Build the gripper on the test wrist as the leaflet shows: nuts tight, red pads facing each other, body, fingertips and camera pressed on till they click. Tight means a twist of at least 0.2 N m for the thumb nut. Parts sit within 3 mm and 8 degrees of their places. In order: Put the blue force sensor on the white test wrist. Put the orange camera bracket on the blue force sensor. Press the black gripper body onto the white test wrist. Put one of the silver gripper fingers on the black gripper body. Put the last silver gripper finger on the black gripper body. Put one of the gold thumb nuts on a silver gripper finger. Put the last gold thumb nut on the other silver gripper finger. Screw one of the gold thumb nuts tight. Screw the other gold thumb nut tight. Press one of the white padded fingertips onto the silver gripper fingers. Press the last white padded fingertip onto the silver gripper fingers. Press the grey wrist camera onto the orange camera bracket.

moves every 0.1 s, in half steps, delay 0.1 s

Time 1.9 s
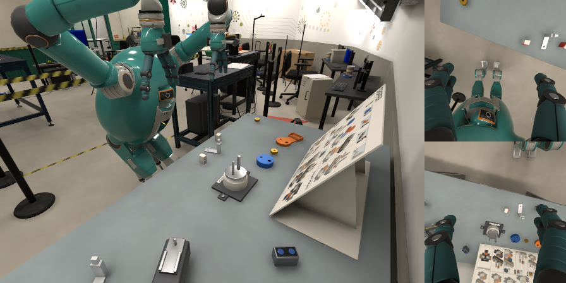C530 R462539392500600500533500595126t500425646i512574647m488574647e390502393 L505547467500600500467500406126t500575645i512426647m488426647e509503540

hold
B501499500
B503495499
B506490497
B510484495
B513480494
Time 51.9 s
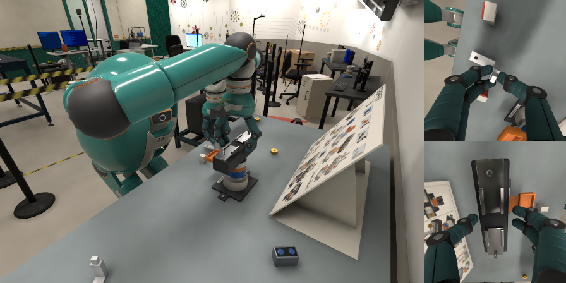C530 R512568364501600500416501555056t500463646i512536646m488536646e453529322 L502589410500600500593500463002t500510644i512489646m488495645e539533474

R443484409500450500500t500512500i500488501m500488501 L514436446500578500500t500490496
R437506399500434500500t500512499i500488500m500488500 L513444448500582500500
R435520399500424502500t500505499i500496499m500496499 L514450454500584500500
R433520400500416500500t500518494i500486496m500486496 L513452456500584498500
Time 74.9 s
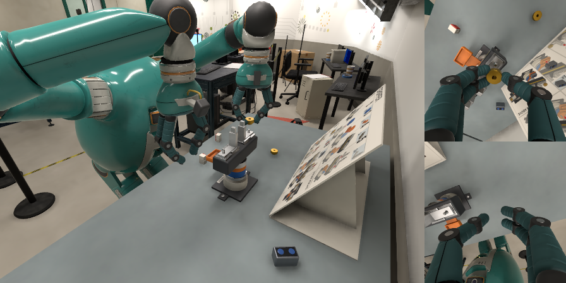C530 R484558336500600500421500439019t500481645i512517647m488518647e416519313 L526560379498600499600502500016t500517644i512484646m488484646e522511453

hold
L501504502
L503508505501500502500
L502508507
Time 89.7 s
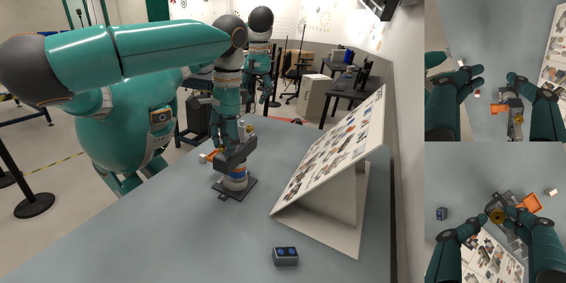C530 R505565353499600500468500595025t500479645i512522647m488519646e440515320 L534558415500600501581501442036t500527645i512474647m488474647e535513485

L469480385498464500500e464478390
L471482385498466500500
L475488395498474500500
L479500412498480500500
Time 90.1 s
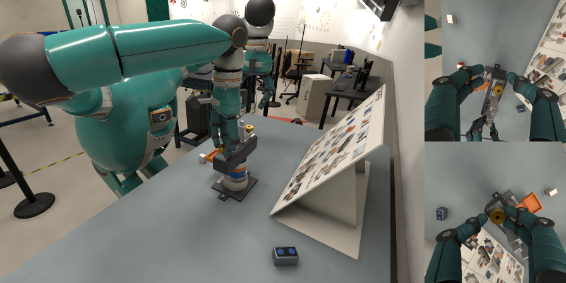C530 R505565353499600500468500595025t500479645i512522647m488520646e440515320 L528554390499600501594501466036t500527645i512474647m488474647e526509460

L487518445
L493530478499496498500
L499522496
Rm500498500
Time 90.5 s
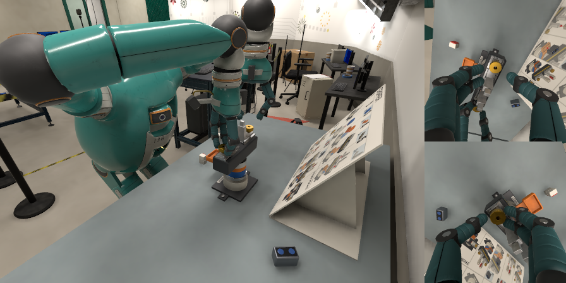C530 R505565353499600500469499595025t500479645i512522647m488520646e440515320 L525558380500600500596500472036t500527645i512474647m488474647e523512453

hold
hold
R499502504500456500500t500501500i500499500m500497500 L502508499500500502500
R499502506500412498500 L504518499
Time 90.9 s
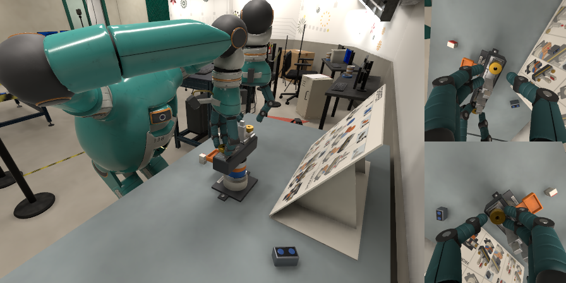C530 R505565353499600500448500586024t500479645i512522647m488518646e440515320 L526559380500600500596500472036t500527645i512474647m488474647e523512454

R499502504500396498500e499506498 L504524499
R500500502500394500500m500501500 L502526500t500497500i500504500m500504500
R500500502500394500500 L500524500t500496500i500505500m500505500
R500500502500394500500m500502500 L500520500500496500500t500496500
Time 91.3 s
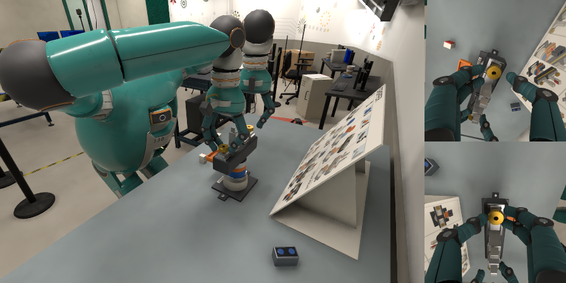C530 R505565354500600500406500533023t500480645i512521647m488518646e440517319 L526564380500600500596500472031t500525645i512477647m488477647e525515454

R500500502500394500500 L500514500500468500500
R500500502500402500500t500503501i500495500m500497501e502506499 L500508502500444500500t500494499i500505499m500505499
R500500502500438500500i500494500 L500502502500458500500t500496500i500505500m500505500
R500500500500486500500t500501500i500497499m500499500 L500502500500492500500t500496500i500505500
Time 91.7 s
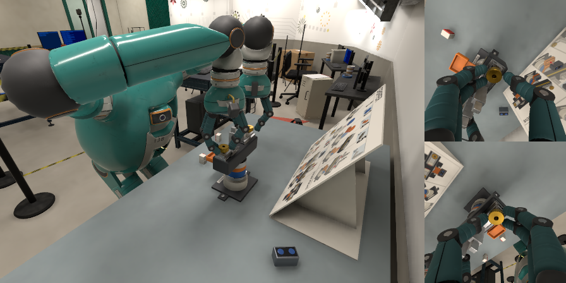C530 R505565354500600500405500468020t500481646i512518647m488517647e441519319 L526566380500600500600500500021t500520645i512481646m488482646e525515454

R500502498500542500500t500506498i500495498m500496498 L500500498500542500500t500499500i500501500m500500501
R500500498500584500500t500511495i500491496m500492496 L500500498500584500500t500496499i500503499m500502499
R500500498500602500500t500514494i500490496m500490496 L500500498500602500500t500492497i500507497m500505497
R500500498500606500500e495482505 L499500498500606500500t500490496i500509497m500508497
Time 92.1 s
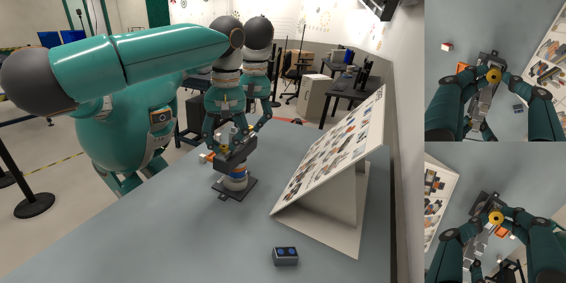C530 R505565354500600500404500528016t500483645i512517646m488515645e440518319 L526566380499600500582501443017t500517644i512482646m488483646e526517454

R499498498500608500500t500512495m500492498 L499500498500608500500t500493497i500508497m500506498
R499498498500608500500t500510497i500492498m500494499 L498498500500608500500t500496498i500506498m500504499
R499498498500608500500t500503499i500497499m500498499 L500498500498606500500t500499500i500502500m500501500
R498498500498592500500t500499500i500501500m500501500 L500500498498592500500t500501500i500499500m500499500
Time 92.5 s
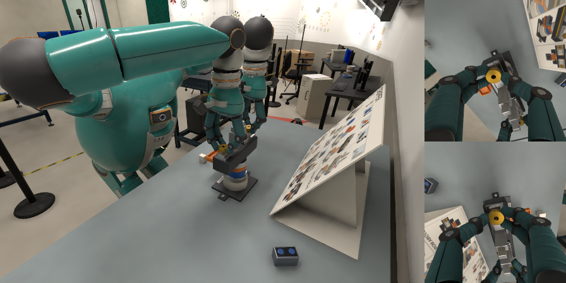C530 R505565353500600500445500584017t500482645i512517646m488515646e439515320 L525566380499600500526500403018t500517644i512482646m488483646e527520453

R498500500500518500500t500498500i500502500m500502500 L500500498500518500500t500502500i500498500m500498500
R500500500500438500500i500502500 L500500500500438500500
R500500500500400500500e502506499 L502500500500400500500e495482505
R501500502500392500500m500501499 L502500500500394500500
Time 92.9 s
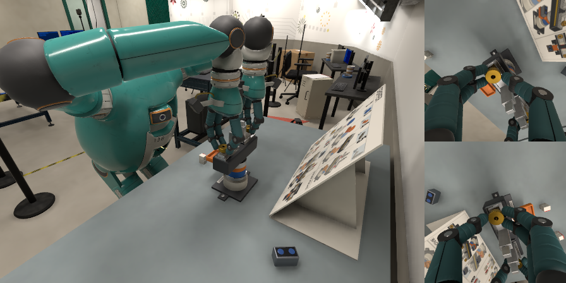C530 R505565353500600500426500568021t500480645i512519646m488518646e440516319 L526566380499600500548500412022t500519644i512480647m488481646e526518453

R500500502500394500500 L500498502500394500500
R500500502500394500500t500503500i500496500m500498500 L500500502500392500500t500499501i500504500m500503500
R500500502500392502500t500505499i500497499e504506499 L502500500502392500500t500498501i500505500m500504500
R500500502500400502500t500510497i500493498m500493499 L501500502502400500500t500499500i500502499m500501500
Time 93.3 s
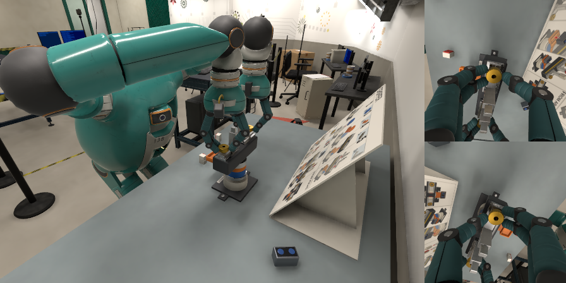C530 R505565354500600499401500485018t500482645i512518646m488517646e441518319 L526566380500600500599500483019t500518645i512482647m488483646e525515454

R500500502500438500500t500514494i500490496m500490496 L500500502500440500500t500495498i500505498m500505498
R500500500502486500500 L500500500500488500500t500489495i500509496m500508497
R500500500500542500500t500514495i500489497m500490497 L499500498500540500500i500508497
R500500500500584500500 L499500498500582500500t500492497i500507498m500506498
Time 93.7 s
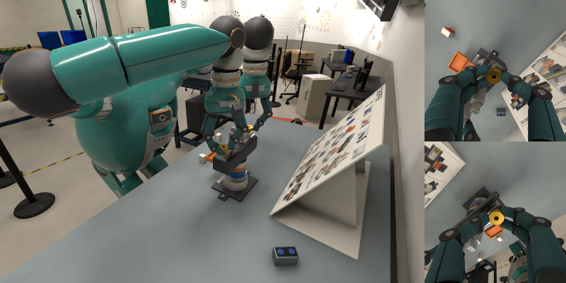C530 R505565354500600500402500481016t500483645i512517646m488516645e441519319 L526566380500600500599500487017t500517644i512483646m488484646e525515454

R500500498500602498500 L499498498500602500500
R499500498500606498500i500489496e493482504 L499498498500608500500t500492498i500508498
R498500500500608500500 L499500498498608500500t500490497i500510497m500507498
R498500500500608500500t500510496i500492497m500492497 L500500498498608500500t500492497i500508497m500505498
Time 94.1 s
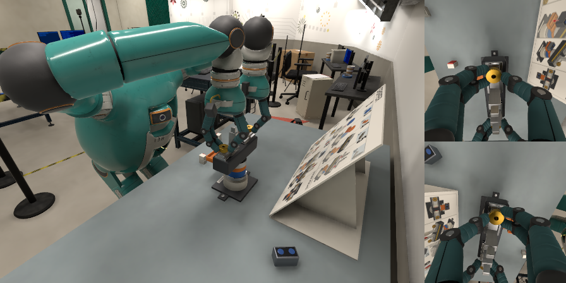C530 R505565354500600500417500555016t500483645i512516646m488515646e440516319 L526566380500600500561500421016t500516644i512482646m488485646e526518453

R499500498500606500500t500504498i500498499m500498499 L500498500500606500500t500498499i500503499m500502499
R498500500500592500500t500499500i500501500m500501500 L500500500500592500500t500502500i500499500m500499500
R500500500500518500500t500499500i500503500m500503500 L502500499500518500500t500503500i500498500m500499500
R500500500500438500500t500498500i500504500m500503500e502502500 L502500499500438500500
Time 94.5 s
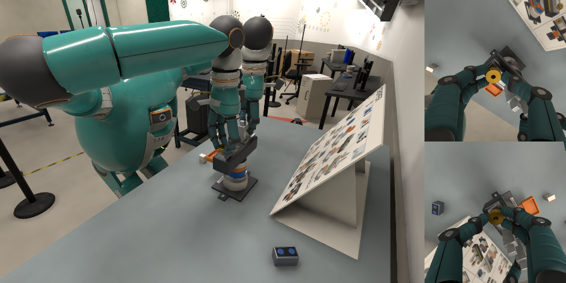C530 R505565353500600500449500586020t500480646i512518646m488517646e439515320 L526566380499600500520500402021t500519644i512480647m488482646e527520453

R502500500500400500500i500503500 L502500500500400500500
R501500502500394500500 L501500502500392500500e497484505
R501500502500394500500t500499500m500501500 L501498502500392500500m500501499
R500500502500392502500t500504500i500497500m500497500 L500500500500394500500t500498501i500504500m500503500
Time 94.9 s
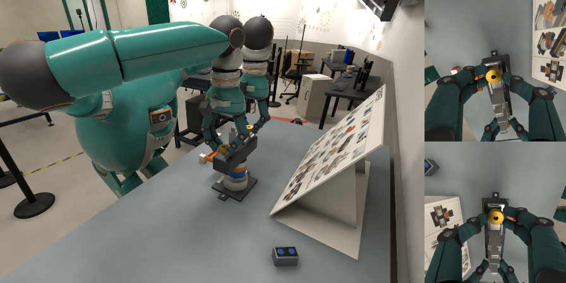C530 R505565354500600500403500524023t500479645i512520646m488519646e440517319 L526566380500600500584500446022t500519644i512480647m488482646e526517454

R500502502500392502500i500496500 L500502502502394500500i500505500
R500500502500400500500e502506499 L501500502500400500500t500501501i500501500m500499501
R500500500500438500500t500503499i500499500m500499500 L500500500500438500500t500496498i500503499m500502499
R500500500500488500500t500508497i500495498m500496499 L500500500500486500500t500490495i500507497m500507497
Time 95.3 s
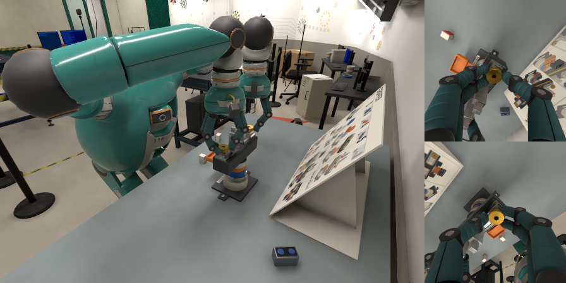C530 R505565354500600500405500468019t500482646i512519647m488517646e441519319 L526566380500600500600500500019t500518645i512482646m488483646e525515454

R500500498500542500500t500512495i500491497m500492497 L500500500500542500500t500489496i500509497m500508497
R500500498500584500500t500509496i500493497m500494497 L500500498500584500500i500508497
R499498498500602498500t500510497i500492498m500493498 L499498498500602500500t500490497i500510497m500508498
R499498498500606498500t500510496e493482504 L499498498500606500500
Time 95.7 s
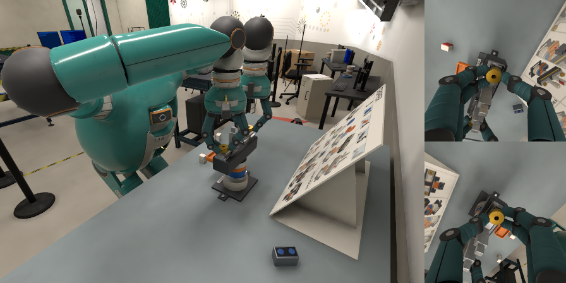C530 R505565354500600500404500528016t500483645i512517646m488515646e440518319 L526566380500600500582500443016t500516645i512482646m488484646e526517454

R499498498500606500500t500512495i500491497m500492498 L499500498500608500500t500489495m500509497
R499498498500608500500t500510496i500493498m500494498 L499500498500608500500t500491496i500509497m500507497
R499500498500608500500t500503499i500498499m500498499 L500498498500606500500t500497499i500503499m500502499
R496500499500592500500t500499500i500501500m500501500 L500498500498592500500t500501500i500499500m500499500
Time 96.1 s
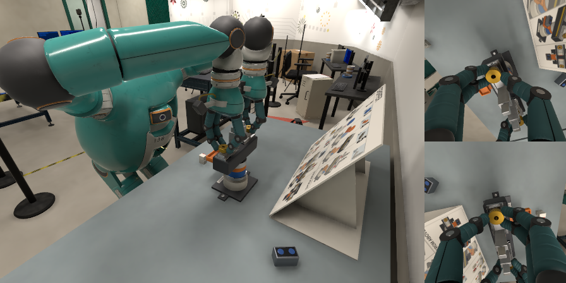C530 R505565353500600500445500583017t500483645i512517646m488515646e439515320 L525566380499600501526501403017t500516644i512482646m488483646e526520453

R498498500500518500500t500498500i500502500m500502500 L500500498498518500500t500503500i500498500m500498500
R500500500500438502500t500498500i500503500m500503500e502502500 L502500499500438500500t500503500i500498500e495486503
R500500500500400502500 L502500500500400500500
R500500502500394500500t500499500i500501500 L501498502500394500500
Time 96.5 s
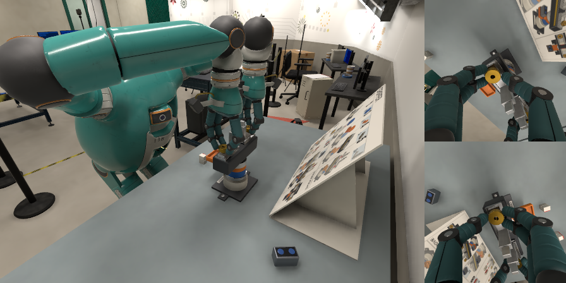C530 R505565353500600500420500560023t500480646i512520646m488519646e440516320 L526566380500600500557500418023t500519645i512479647m488481646e526518453

R501500502500394500500 L502498500500394500500i500501500
R501500502500392500500 L500502502500392500500
R501500502500392500500t500499500m500501500e502506499 L500502502500392500500
R500500502500400500500 L500500502500400500500t500501500m500499500
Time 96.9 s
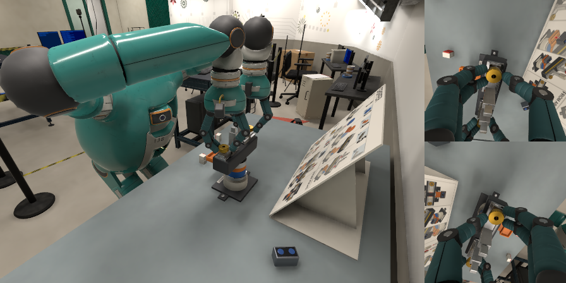C530 R505565354500600500400500494023t500479646i512520646m488519646e441519319 L526567380500600500596500474022t500520645i512480647m488481646e525516454

R498500501500438500500t500499500i500501500m500502500 L500498502500438502500
R498502500500478500500 L500500500500478502500t500501501
Li500499500
Lm500499500
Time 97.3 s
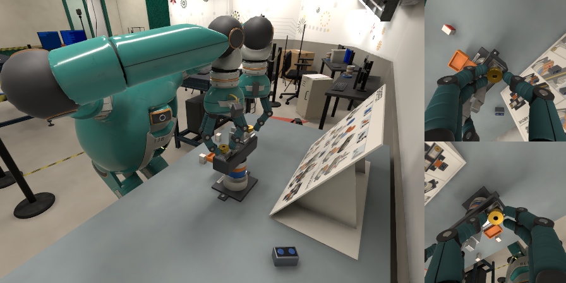C530 R505565354500600500406500467025t500478646i512521646m488521646e440519319 L526566380499600499600501501024t500521645i512480647m488480646e525515454

Rt500505500i500497500m500497500 Lt500497500i500504500m500503500
R500498500501502502500i500496500m500496500 L500500500502502499500t500496500i500505500m500504500
R500498498501510502500i500496500 L502500500502508499500t500496500
R499500498500546500500t500502499i500501500m500501500 L500500500500544498500t500497499i500502499m500501500
R499500498500584500500t500507497i500496499m500497499 L500500498500584500500t500492496i500506497m500504498
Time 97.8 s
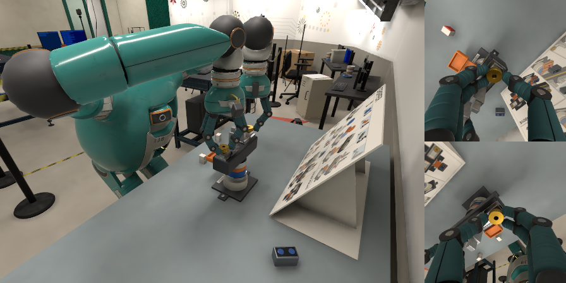C530 R505565354500600500402500481020t500481646i512518646m488518646e441519319 L526566380500600500599500487019t500518646i512481647m488483646e525515454

R499500498500602500500t500513494i500492497m500493497e497488503 L500500498500602500500t500488495i500510496m500507497
R499500498498606500500t500516494i500490497m500490497 L499500498500606500500t500492497i500508497m500505498
R497500497498606500500t500514494 L499498498500608500500t500491497i500510497m500506498
R497500497500608500500t500511496i500493498m500494498e495484505 L499498498500608500500t500495498i500507498m500504499
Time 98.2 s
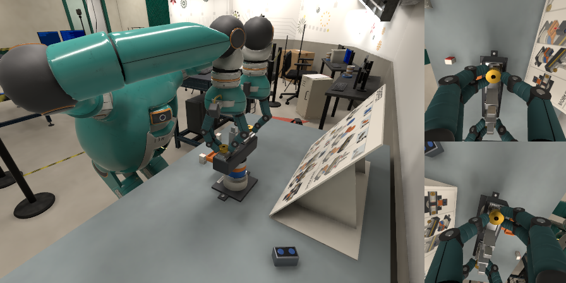C530 R505565353500600500412500547016t500483645i512516646m488516645e440517319 L526566380500600500569500428017t500516645i512482646m488483646e526518453

R497500497500608500500t500503499i500498499m500498499 L499498498500606498500t500498499i500502499m500501499
R496500499500592500500t500499500i500501500m500501500 L498498500500592498500t500501500i500499500m500499500
R498500500500518500500t500498500i500502500m500502500 L500500498500518500500t500502500i500498500m500498500
R498500500500438502500t500498500i500502500m500502500 L502500499500438500500t500502500
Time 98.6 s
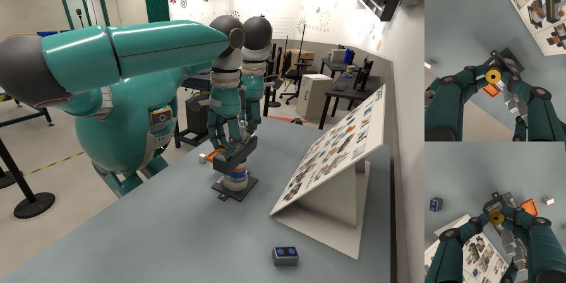C530 R505565353500600500456500590020t500481645i512518646m488518646e439515320 L526566380500600500513500401020t500518645i512480647m488481646e526520453

R500500500500400502500 L502500500500400500500
R501500502502394500500e504506499 L502500500498394500500
R501500502502394500500 L501500502498394500500
R501500502500392500500t500504500i500497501m500498501 L500500502500392500500t500498501m500503501e494482507
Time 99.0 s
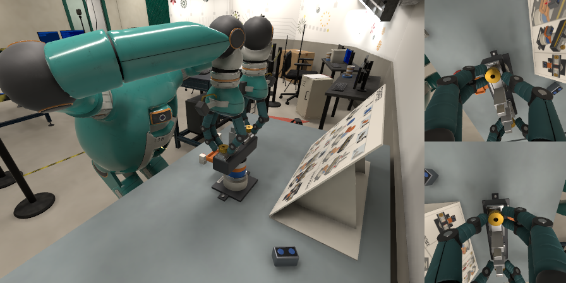C530 R505565353499600500410499544022t500480645i512519646m488519646e440517319 L526566380500600500572500430023t500519645i512479647m488480646e526518453

R500502502500392500500m500497501 L500500502500392500500m500504501
R500500502502400500500t500499500m500497501 L500500502500400500500t500501500i500502499m500499500
R498500501502438500500t500504498i500499499m500499499 L500500502500440500500t500497499i500505499m500502499
R498500501500486500500t500510496i500495497m500496498 L500500500500486500500t500491496i500508497m500506497
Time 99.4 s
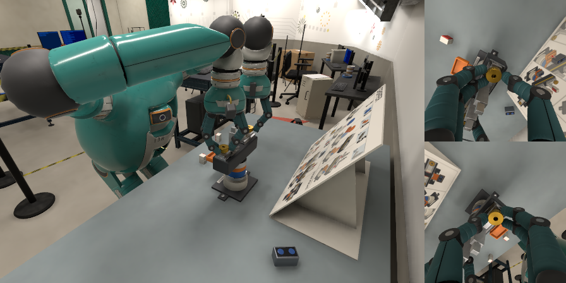C530 R505565354499600500405499469020t500480646i512517647m488517647e441520318 L526566380500600501600500499021t500519645i512480646m488482646e525515454

R500500500498542500500t500516494i500491496m500492496 L500500500500540500500t500486494i500511496m500510496
R500498498498584500500e493486502 L498500500500584500500m500508497
R499498498500604500500t500515494i500490496m500492497 L499498498500604500500t500487495i500512497m500508498
R497498497500608500500i500490497 L499498498502606500500
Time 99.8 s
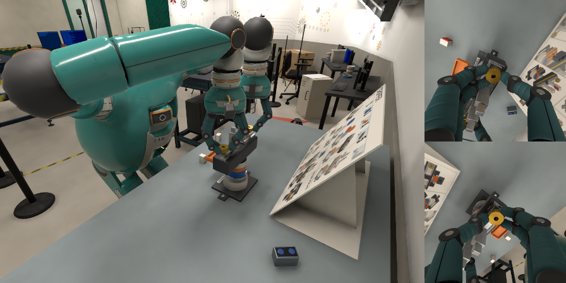C530 R505565354499600500400499508016t500482645i512516646m488516645e440518319 L526567380500600500592500460016t500516644i512482646m488485645e525517454

R497498497500608500500 L498498500502606500500t500490496i500511497m500507498
R499498498498608500500t500511496i500493498m500494498e493484504 L498498500500608500500t500492497i500509497m500506498
R499498498498608500500t500504499i500498499m500498499 L500498500500608500500t500497499i500503499m500502499
R498498500500594500500t500499500i500501500m500501500 L500498500500592500500t500501500i500499500m500499500
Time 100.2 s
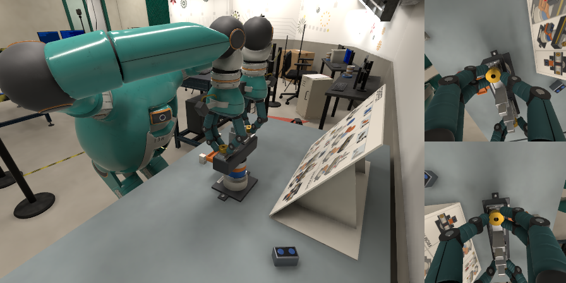C530 R505565353500600500437500577016t500483645i512516646m488516646e439515320 L525566380500600501535501406016t500516644i512481646m488484646e526520453

R498498500500518500500t500497500i500502500m500501500 L502500499500518500500t500502500i500498500m500498500
R500500500500438500500i500502500m500501500 L502500499498438500500i500498500m500498500
R502500500500402500500e504506499 L502500500498400500500e497482503
R502500500502394500500 L502500500500392500500
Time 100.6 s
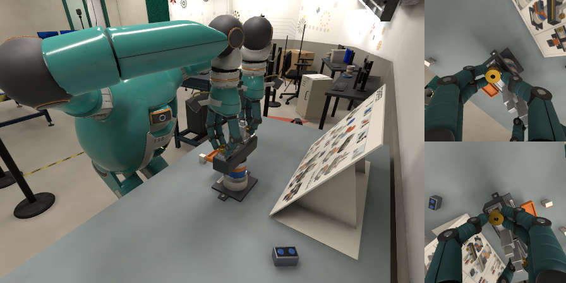C530 R505565353500600500427500568022t500480645i512518646m488518646e439516319 L526566380500600500548500412022t500518645i512479647m488481646e526519453

R500500502502392500500 L501500502500392500500i500501499m500501499
R500502502500392500500t500503501i500497501m500498501 L502502500500394500500t500498501i500504500m500503500
R501500502500392500500t500503499i500498499m500499500e506508500 L500500502500394500500m500503501
R500500502500400500500t500508497i500494498m500495499 L500498502500400500500t500501501i500499501m500500501
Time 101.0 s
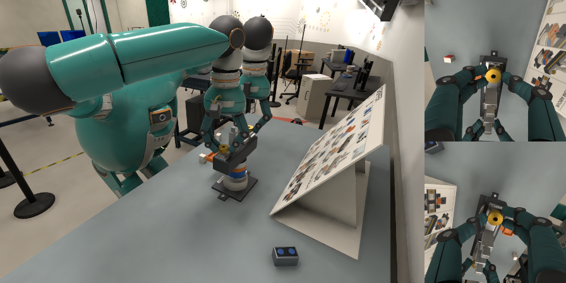C530 R505565353500600500400500505020t500480646i512517647m488518646e440519319 L526566380500600501593500464020t500518645i512480646m488482646e525516453

R498500501500438500500t500513494i500491496m500491496 L500498502500438500500t500495498i500503499m500502499
R498500500500486500500t500513495i500491497 L500500500500486500500t500489495i500507497m500506497
R500500500500542500500t500514495i500491497m500492497 L498500500500542500500t500486494i500510496m500509496
R500498500500584500500 L498500500500584500500
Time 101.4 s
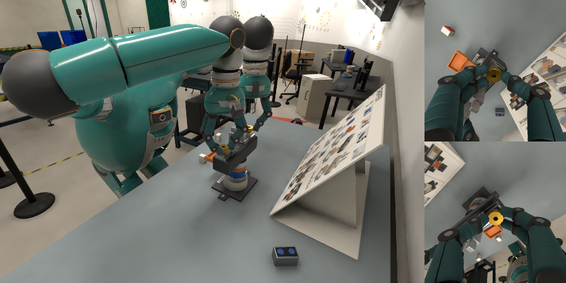C530 R505565354499600500402499481016t500482645i512515645m488516645e441519319 L526566380500600501599500487017t500516645i512482646m488484646e525515454

R499498498500602500500e495482505 L499500498500602500500t500486495i500511497m500509497
R499500498500608500500m500491497 L499498498500606500500t500487495
R499500498498608500500 L498498500500608500500
R497500497498606500500t500510496i500493498m500493498 L498500500500608500500t500491496i500509497m500507498
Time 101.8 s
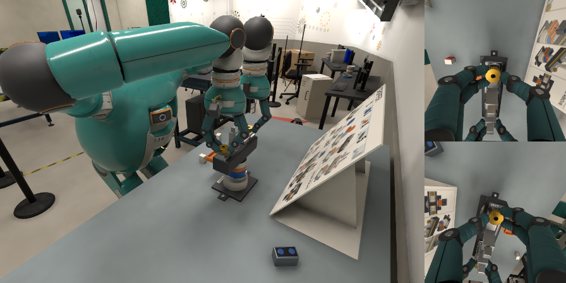C530 R505565353500600500417500556016t500483645i512515646m488516645e440516319 L526566380500600500561500421016t500515645i512481646m488484646e526518453

R497498497500608500500t500503499i500498499m500498499 L500498500500606500500t500497499i500503499m500502499
R499498498500594500500t500499500i500501500m500501500 L500498500500592500500t500501500i500499500m500499500
R499500498500518500500t500498500i500502500m500502500e500496502 L502500499500518500500t500502500i500498500m500498500
R500500500500438500500 L502500499500438500500t500502500i500497500m500498500
